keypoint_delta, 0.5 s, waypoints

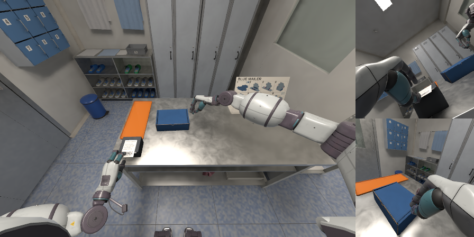R 106 578 593, -45 89 -8, -50 -18 85, 0, tips 20 50 153, 30 64 155, 6 63 154. L -296 618 268, -2 57 82, 0 82 -57, 27, tips 22 -34 153, 29 -82 154, 6 -82 154. Base. Head 0 48. Camera 1533, 0 74 67, 100 0 0

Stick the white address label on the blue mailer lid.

R500500500t501502499i500498499m500499501 L500529532499503498498496503t500500500i500500500m500499500 E500500
